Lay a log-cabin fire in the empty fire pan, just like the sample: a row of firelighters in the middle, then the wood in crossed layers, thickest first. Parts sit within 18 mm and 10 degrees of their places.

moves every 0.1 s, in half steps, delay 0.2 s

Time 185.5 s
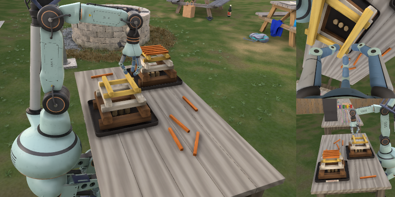C531 R485625523493600498594507532036t500474647i522513647m478513647e407557507

R587544450501502496500
R579546444501502496500
R570550438499502496500
R565552432499502496500
R559554431501502496500
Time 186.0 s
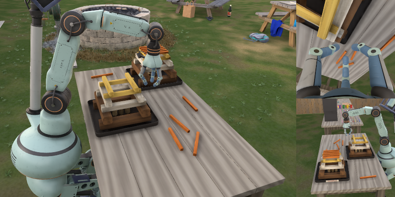C531 R506634512495600499595505531036t500474647i522513647m478513647e423562508

R556556426501502496500
R553558425499502496500
R548560428499504496500
R543562429
R544568427
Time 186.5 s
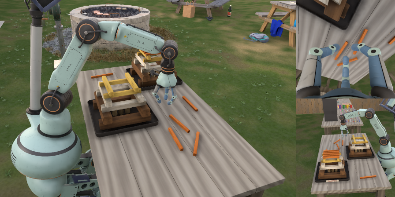C531 R523649493498600500596502529036t500474647i522513647m478513647e440569503

R541572430499502496500
R533570443
R526564457
R520550472
R512532487
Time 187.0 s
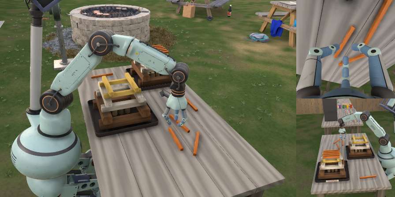C531 R535669473500600500596500527036t500474647i522513647m478513647e456581494

R503514497
R500506500
hold
R500500500
R500502500
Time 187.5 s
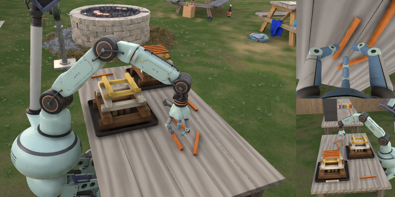C531 R537675470500600500596500527036t500474647i522513647m478513647e458583493

R500518500
R499536502
R499540502
R500536500t500505500i496497500m504497500
R498528499
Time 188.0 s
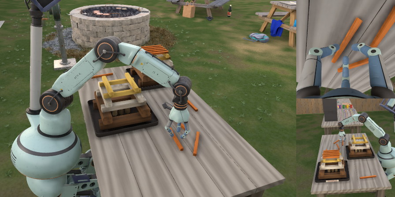C531 R537681471500600500596500527036t500474647i522513647m478513647e460585493

R500518500t500505500i496497500m504497500
R500508500t500505500i495498500m505497500
R500504500t500505500i496498500m505498500
Rt500505498i494497497m506497497
Rt500512494i485491492m515491492
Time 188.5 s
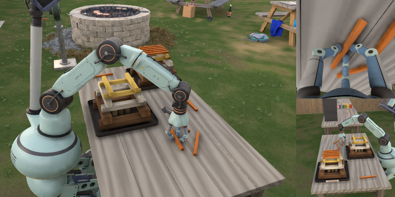C531 R537685471500600500596500527023t500481647i517510647m484510647e461586493

Rt500518490i480487486m520487486
Ri486489491m514489491
Rt500516493i495491496m505490496
R502494501t500515493i491491494m508491494
R499482502i492491494
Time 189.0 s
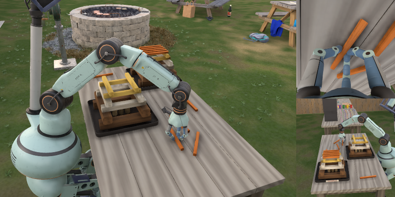C531 R537686471500600500596500527009t500482646i506508642m494508642e461586493

R490468514t500514494i493492495m507492495
R478456527500504500500t500513494i494492495m506492495
R470440544500512500500i495493496m505493496
R464430553502520501500t500512495
R460424558501530502500t500511495i496494497m504493497
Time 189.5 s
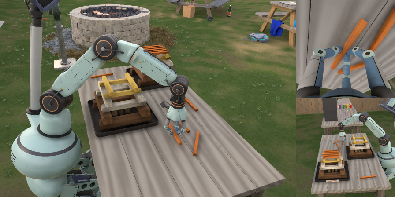C531 R533676476501600500597500523009t500482646i506508642m494508643e455580496

R458422557499540502500m503494497
R458420559500546500500t500511495i497494497
R458420559500548500500t500510496i498495498m503494498
R460422560501548502500m502494498
R460422560501546502500
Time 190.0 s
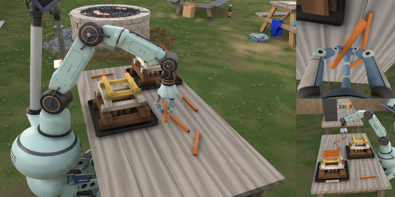C531 R522655492501600499599499486010t500482646i507508643m494508643e438568503

R458422559500548500500t500509496m502495498
R454426558500548500500i499495499m501495498
R450432559501546502500i499496499
R443438562501546502500t500508496m501496499
R435444562502548501500i500496499m500496499
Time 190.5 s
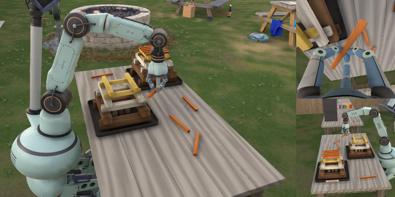C531 R511636506501600499586499449010t500482647i507508643m493508643e426563507

R429450560500548500500
R420458554500548500500t500509496i499495498m501495498
R414468546502548501500i498495498m502495498
R405484531501542502500t500510496m503494498
R401500514501536502500i497494498
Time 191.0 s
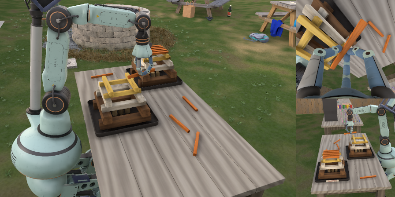C531 R489622523501600499552499414010t500482646i507508643m493508643e403557506

R410514497501526502500
R421524486499516502500
R448522485i498495498m502495498
R470516488500502500500t500509496i499496498m501496498
R487508493t500508497i500496499m500496499
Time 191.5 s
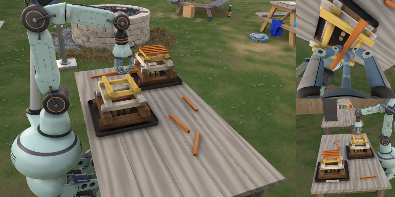C531 R467626523500600499533499406010t500482647i507508643m493508643e384556500

hold
R500500500t500508496
hold
R500502500
R500514500
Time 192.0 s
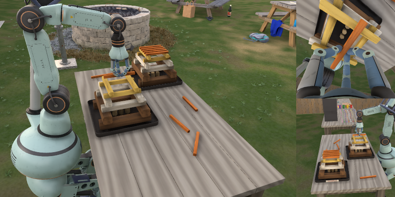C531 R465627522500600500533499406011t500482647i507508643m493508643e381556500

R500528500500498500500t500509496i498495498m502495498
R499530502t500510496
R499526502500498500500i497495498m503494498
R500518500
R501512498i498495498m502495498
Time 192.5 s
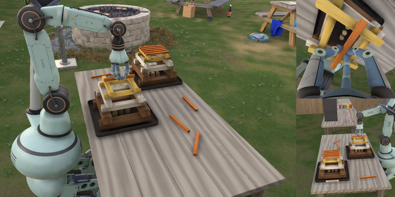C531 R465633522500600500534499406010t500482647i507508643m493508643e382556500

R500508500t500506497i501497499m499497499
R500506500t500500499i508501502m491501502
Rt500495500i513504504m487504504
Rt500495500i513504503m486504503
Rt500495500i510503502m490503502
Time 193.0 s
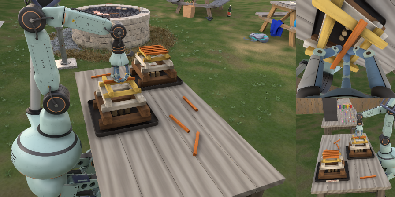C531 R465635522500600500534500406019t500480646i513510645m487509645e383556500

Rt500498500i504501501m496501501
R500498500i501500500
R500486500m501500500
R499474504t500499500i501501500m499501500
R491468520
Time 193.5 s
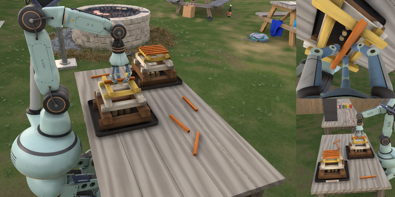C531 R465634522500600500534499406033t500475647i521512646m478512647e383556500

R483466543
R471470571
R462480591
R460498599
R459512601
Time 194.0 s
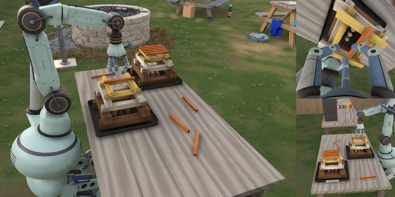C531 R459626536501600499534499406036t500474646i522513647m477513647e384555493

R459524601
R459532601502498501500
R462538600
R462542600500498500500
R462544598499496502500
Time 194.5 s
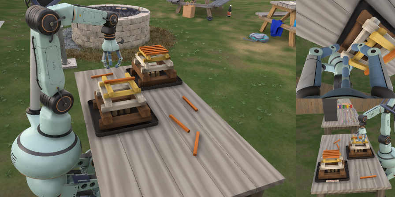C531 R449632563501600499535498406036t500474646i522513647m477513647e399555493

R463546596
R462548598500498500500
R464546598500498500500
R464546600500496500500
R464546598
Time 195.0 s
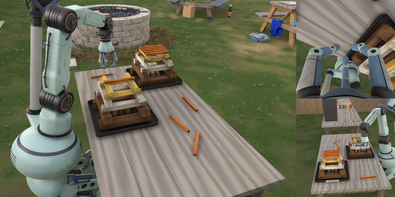C531 R439644589501600497537497407036t500474646i522513647m477513647e410559512

R466546599500498500500
R466546599500498500500
R466548599500498500500
R467550597500498500500
R470552593
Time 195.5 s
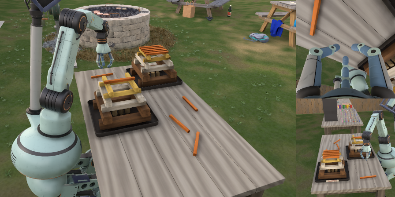C531 R429656615502600495539495408036t500474646i522513647m477513647e414568537

R470558591502498499500
R475562580502498499500
R479560567500498500500
R487546544
R492532525
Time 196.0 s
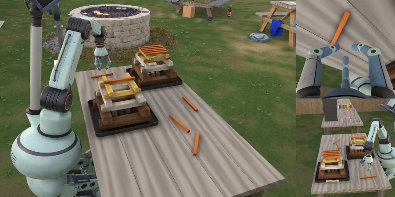C531 R422669636503600495541494409036t500474646i522513647m477513647e412579555

R496514509
hold
hold
hold
R500520500
R498538499
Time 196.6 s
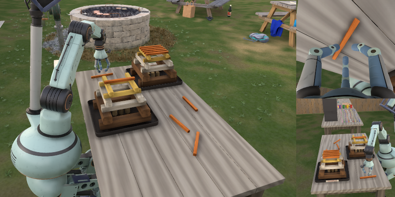C531 R420675641502600495541494409036t500474646i522513647m477513647e411586562

R499544498
R499540498t500505500i496498500m505497499
R500528500
R500518500t500505500i496497500m505497500
R500508500t500505500i496497500m504498500
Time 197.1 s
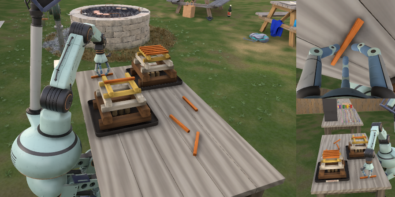C531 R420684640502600495541494409031t500477647i521512647m479512647e412588564

R500504500t500505500i496497500m504498500
Rt500504498i494497497m506497497
Rt500512494i484491491m516490491
R501504498t500519490i478487485m522486485
Rt500517491i485488490m515488490
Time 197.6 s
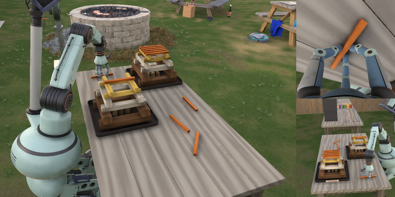C531 R420686641502600495541495409019t500482646i514509646m486509646e412588564

Rt500517492i489490492m511490492
R501494498t500516493i491491494m509490494
R501482496t500515493i492491494m509491494
R504466478t500514493m508491494
R507454456500502500500t500513494i494492496m506492495
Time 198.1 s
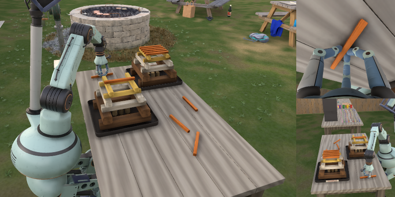C531 R420685640502600495541494409009t500482646i506508642m494508643e412588564

R510440437t500512495i495493497m505492496
R511430426500504500500t500511495i496493497m504493496
R512426421m504493497
R513424419498504499500t500510495i498494497m503494497
R513424419498504499500t500509496i498495498m502495498
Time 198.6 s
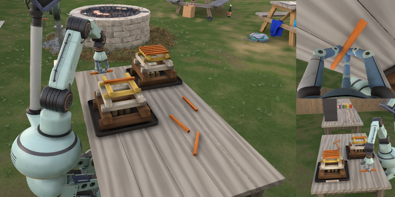C531 R422670626502600496539495408010t500482646i506508643m494508643e413573546

R511424418498504499500i499495498m501495498
R513422417498504501500
R513424417498504501500
R513426419498504499500
R513424419498504499500i498495498m503494498
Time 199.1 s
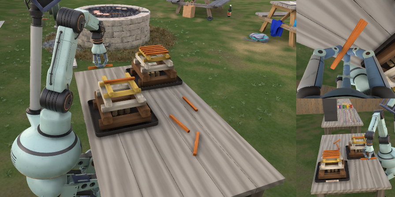C531 R426649603502600496536495407010t500482646i507508643m493508643e411561522

R512426421498504499500
R511430424
R507444440498502501500
R507460456
R506480479
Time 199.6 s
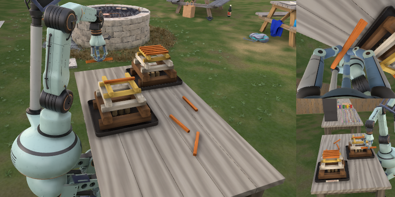C531 R429632584502600496533495406010t500482646i507508643m494508643e408557503

R502492494
hold
hold
Ri499495499m502495498
B500497500
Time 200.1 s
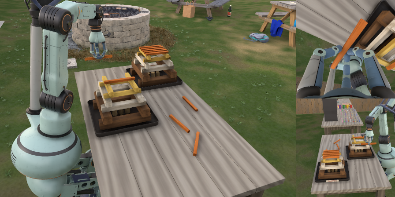C531 R429626578502600495532495406010t500482646i507508643m494508643e406556498

B500493500
B500488500
B500483500
B500478500
Rt500508496m501495498 B500474500
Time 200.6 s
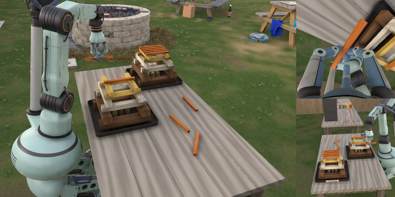C531 R431627576502600495532494406010t500482646i507508643m494508643e409556494

Ri499496498 B500471500
B499469500
Rt500509496i498496498m502495498 B499466500
Rt500511495i497495498m503494497 B500464500
Ri496494497m504493496 B500463500
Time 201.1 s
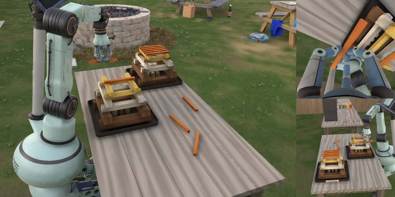C531 R440627563502600495533494406010t500482646i507508642m494508643e418556481

B500463500
B500463500
B500464500
B499466500
Rt500512495i496494497 B499469500
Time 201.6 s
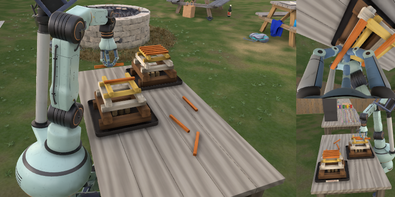C531 R451627546502600495533495406010t500482646i507508642m494508642e429556465

B500471500
B500474500
B500478499
B500482499
B500487500
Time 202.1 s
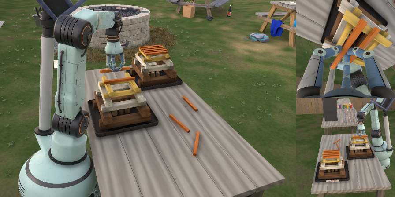C531 R460627533502600495532495406010t500482646i507508642m494508642e438556452

Rt500510495i497494497m503494497 B500492501
hold
hold
hold
Rt500511495i496494497m504493497
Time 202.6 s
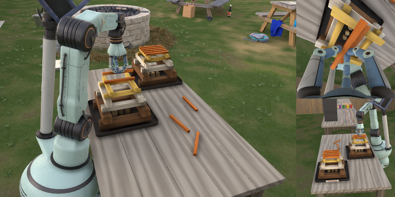C531 R463626529502600495532495406010t500482646i507508642m494508642e440556449

hold
hold
R499514504
R500528506500498500500
R501532504
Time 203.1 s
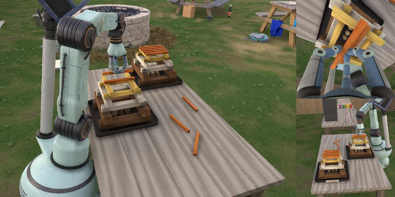C531 R463628530502600495533495406010t500482646i507508642m494508643e440556449

R499526502
R500516500
R500510500m504494497
R500508500t500507497i500497499m500496499
R500506500t500500499i508501502m492501502
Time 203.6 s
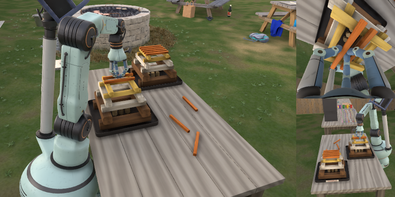C531 R463634530502600495533494406010t500482646i507508642m494508643e440557451

Rt500495500i513504504m487504504
Rt500494500i514504504m486504504
Ri510503503m489503503
Ri504501501m496501501
R500498500t500500501
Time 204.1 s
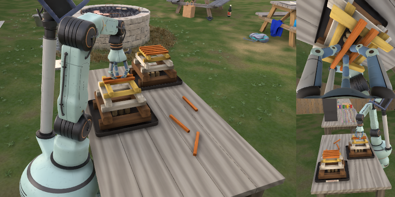C531 R463635530502600495533494406032t500476646i520512646m480512647e440557451

R500488500i499500500
R502476499t500499500i501501500m499501500
R518464494
R538460487500498500500
R563466471500494500500
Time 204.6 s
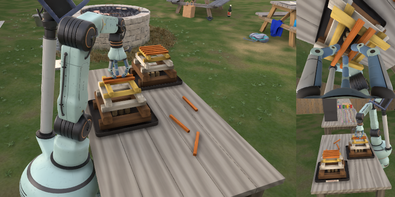C531 R464630530502600495533495406035t500475647i522513647m478513647e440556450

R583474457500490500500
R590492449500484500500
R588512446499478498500
R587526442499474498500
R583534441499474498500
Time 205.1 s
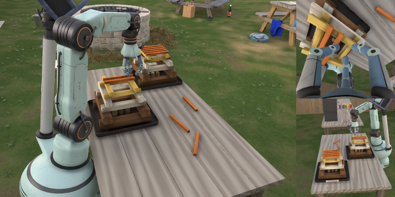C531 R485625519502600496544495410036t500474647i522513647m478513647e437556449

R584538439501472498500
R581542441501472498500
R580546440499472498500
R580548440499472498500
R578548438498472499500
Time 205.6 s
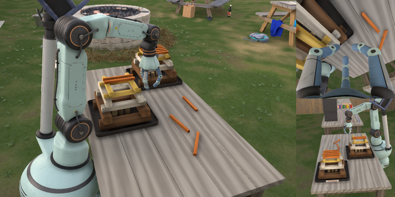C531 R507635503503600496565495424036t500474647i522513647m478513647e437556454

R578548438498472499500
R578548440501472498500
R578548440501472498500
R578548440499474498500
R578548440499474498500
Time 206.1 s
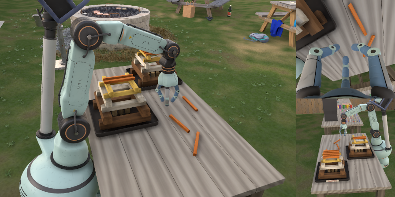C531 R526647488503600498581496441036t500474647i522513647m478513647e445558460

R578550440499472498500
R575552441498472499500
R575556443500476500500
R570560446501482498500
R560562453499488498500
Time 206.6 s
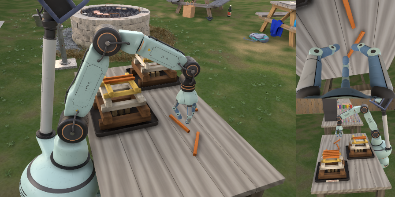C531 R547660472504600498593496463036t500474647i522513647m478513647e463565462

R549558461499492498500
R534546474
R518530486
R507514496
R502504499
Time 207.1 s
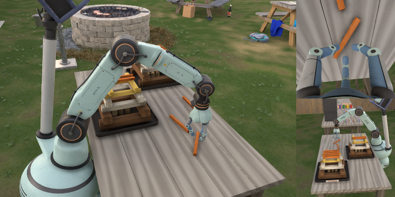C531 R561674461505600498596495471036t500474647i522513647m478513647e480574460

hold
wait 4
R499500502
hold
hold
hold
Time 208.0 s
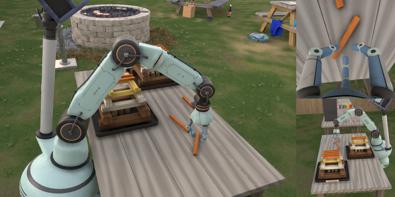C531 R561675461505600498596495471036t500474647i522513647m478513647e480574460

R499518502500498500500
R499538504
R499544502
R499538502t500505500i495497500m505497500
R499526502
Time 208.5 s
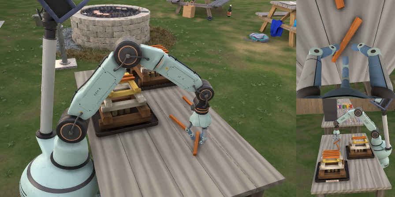C531 R561681462505600498596495472036t500474647i522513647m478513647e482576460

R500516500t500505500i495497500m506497500
R500510500t500505500i495497500m505497500
R500506500t500502499i497498498m504498498
Rt500509496i488493494m512493493
Rt500515493i481489489m519489488
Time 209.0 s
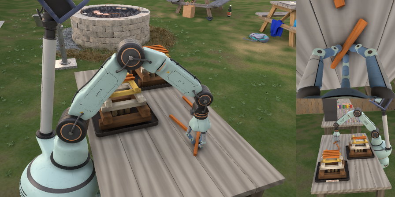C531 R561685462505600498596495472021t500481647i516509647m485509647e484577461

Rt500517492i483489489m517489489
Rt500518491i490490493m509490493
Rt500515493i495491496m505490496
R502494501i496490496m503490497
R498484501i497490496
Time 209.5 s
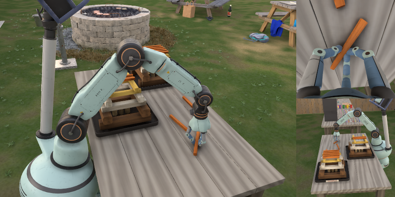C531 R561685462505600498596495472009t500482646i506507643m494507642e484577461

R482470512500502500500t500514494i498490497m501490497
R465460524t500513494i499491497m500490498
R449450538500504500500i500491498m499491499
R439444544500510500500t500513494i501492499m498491499
R434438549500514500500t500511495i495495496m505494496
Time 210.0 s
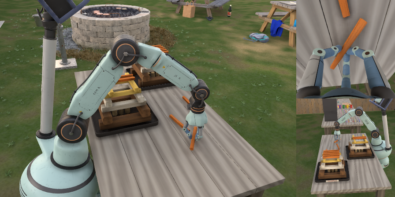C531 R554677467505600498595494470010t500481646i507507643m493507643e476572462

R431436550499518502500i495495496m504495496
R431436550499522502500t500510496i497495497m503495497
R431436552501526502500
R431436550501526502500
R431436550499526502500
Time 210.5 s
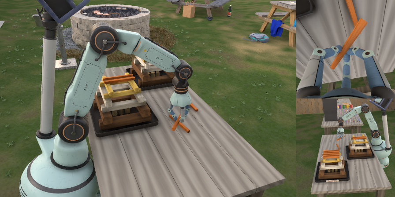C531 R536660480505600497588494454010t500481646i507507643m494507643e456562462

R431436552500526500500
R431438552502524501500
R431438552501524502500
R431438552499526502500
R430440554499526502500
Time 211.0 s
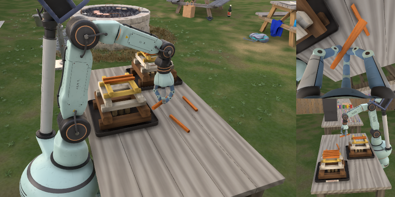C531 R518645493505600496577494436010t500481646i507507643m494507643e442558458

R428444554501524502500
R427448558501524502500
R425452559501526502500
R422460562502526501500
R419468564500526500500
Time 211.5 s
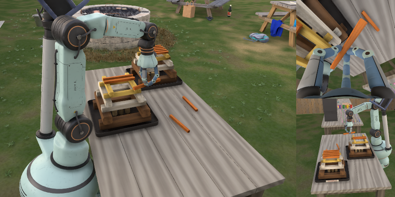C531 R499629507504600495560494420010t500481646i507507643m494507643e435556451

R419476566499524502500
R418484568501524502500
R418492568501520502500
R418498568501516502500
R424510563501512502500
